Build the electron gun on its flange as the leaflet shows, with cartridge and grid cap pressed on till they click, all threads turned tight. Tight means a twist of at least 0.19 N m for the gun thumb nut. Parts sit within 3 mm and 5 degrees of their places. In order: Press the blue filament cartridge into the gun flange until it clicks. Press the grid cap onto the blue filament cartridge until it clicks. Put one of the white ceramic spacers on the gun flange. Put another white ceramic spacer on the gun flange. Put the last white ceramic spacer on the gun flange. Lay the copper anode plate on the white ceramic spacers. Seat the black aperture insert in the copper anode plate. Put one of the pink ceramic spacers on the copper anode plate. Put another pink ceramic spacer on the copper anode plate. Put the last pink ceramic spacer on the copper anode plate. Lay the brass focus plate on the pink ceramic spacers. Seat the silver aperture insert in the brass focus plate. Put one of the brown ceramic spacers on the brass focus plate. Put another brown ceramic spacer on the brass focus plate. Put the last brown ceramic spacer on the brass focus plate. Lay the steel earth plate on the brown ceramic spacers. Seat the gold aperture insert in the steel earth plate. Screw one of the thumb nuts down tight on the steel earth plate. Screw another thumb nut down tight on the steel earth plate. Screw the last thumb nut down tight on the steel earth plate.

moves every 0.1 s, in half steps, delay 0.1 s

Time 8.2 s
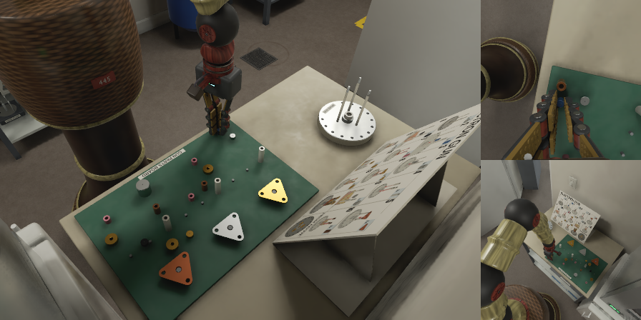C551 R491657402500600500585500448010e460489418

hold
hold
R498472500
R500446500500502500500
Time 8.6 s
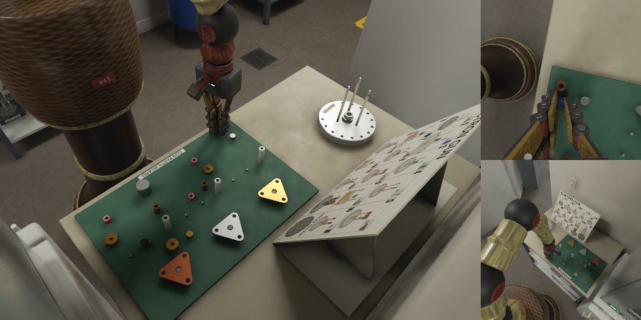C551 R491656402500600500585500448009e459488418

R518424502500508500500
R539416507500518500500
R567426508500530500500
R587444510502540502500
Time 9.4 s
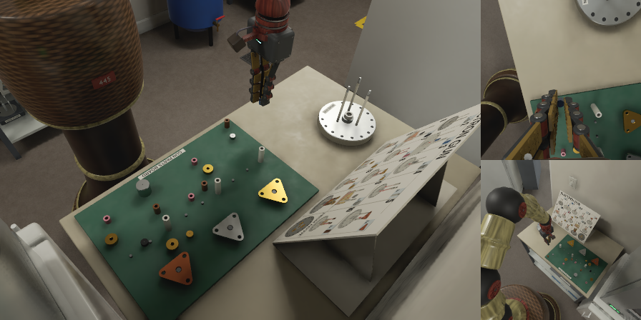C551 R522632406499600500551501414009e462479428

R598466513500546498500
R600468513500546498500
R600468513500546498500
R599468511500546498500
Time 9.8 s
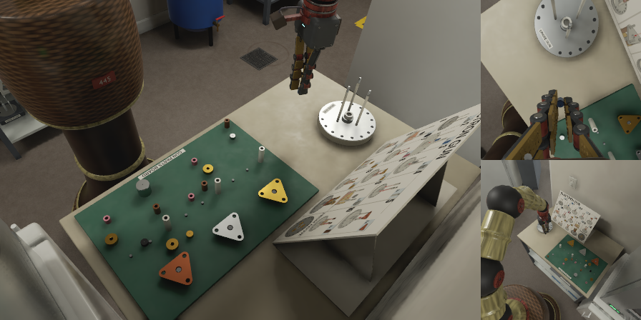C551 R544626409499600500518500402009e471484430

R599468511500544498500
R597470511500544498500
R585472510500536498500
R573478510500526498500
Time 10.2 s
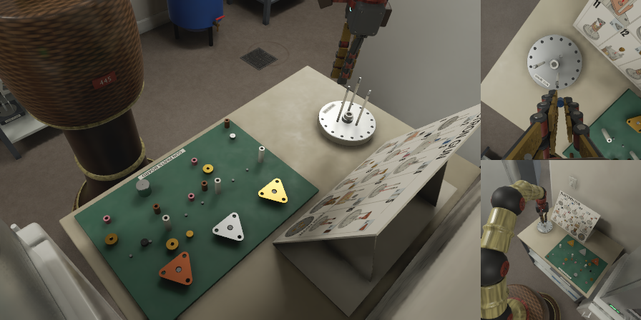C551 R566620411499600500487500401009e480493432

R551498506500516498500
R532518503500510498500
R514526503
R502522502
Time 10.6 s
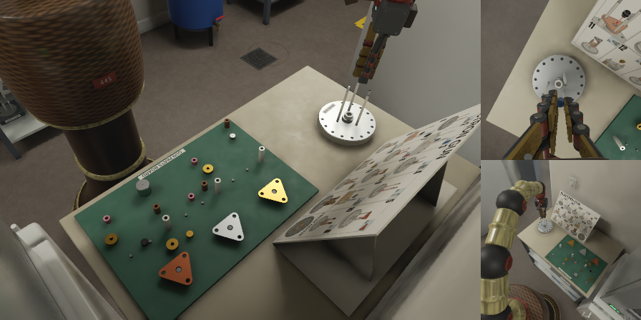C551 R575623412499600500478500402009e485501432

hold
R494500501
hold
hold
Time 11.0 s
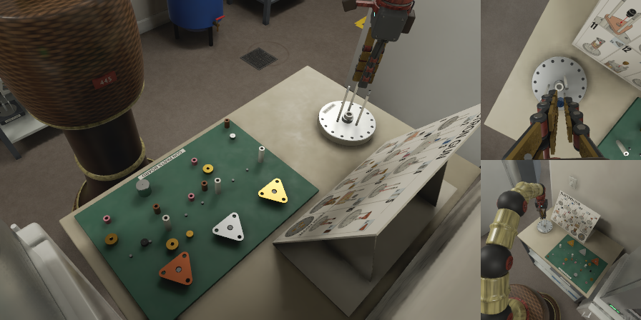C551 R574625412499600500478500402009e485502432

R498518502500502500500
R498540504500506498500
R496558504
R496560502
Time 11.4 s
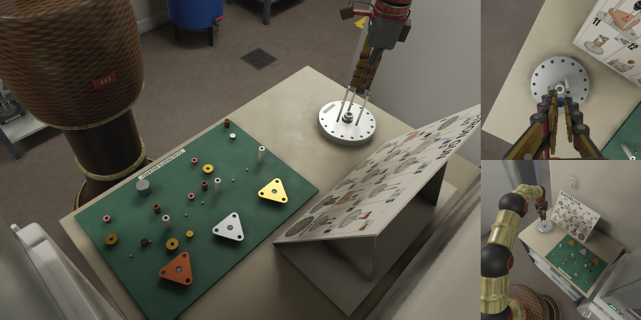C551 R575631413500600500476500403009e486505432

R494562501
R494558501
R496544500
R496526500
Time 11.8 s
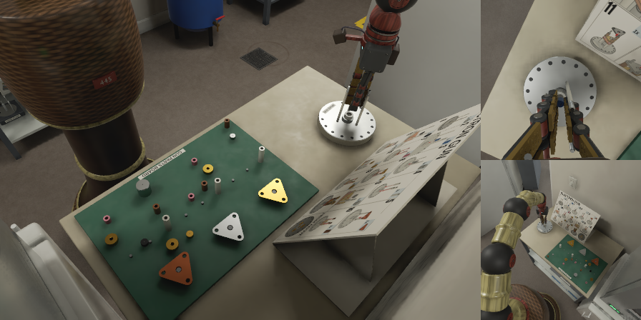C551 R574645413500600501476500403009e489514432

R496510500
R496500500
hold
hold
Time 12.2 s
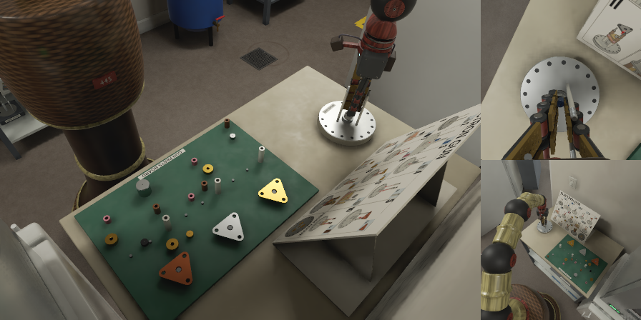C551 R575648413500600500476500403009e490517431

hold
hold
R496494500
R496492500
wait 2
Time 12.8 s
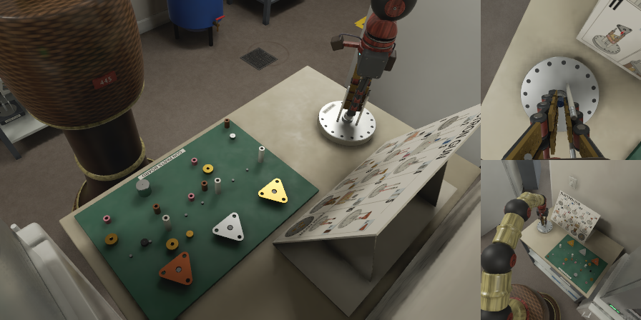C551 R575647413500600500476500403009e490516431

hold
R496498500
hold
R496502502
R498502502
hold
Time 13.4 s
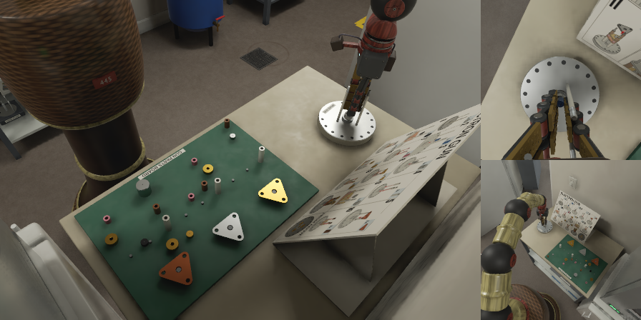C551 R575648413500600500476500403009e490517431

R496500502
R494500503
R492500503
R492502501
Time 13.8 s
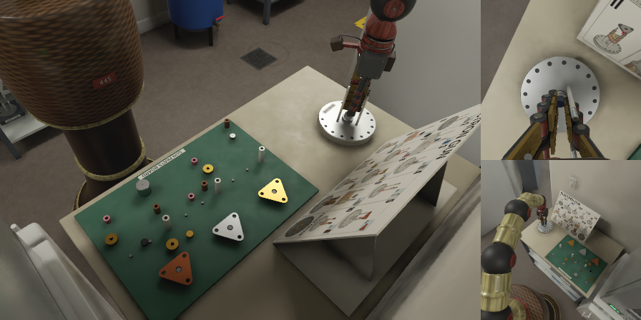C551 R575648413500600500476500403009e490517432

R492502499500500502500
R496502496
hold
R500500498
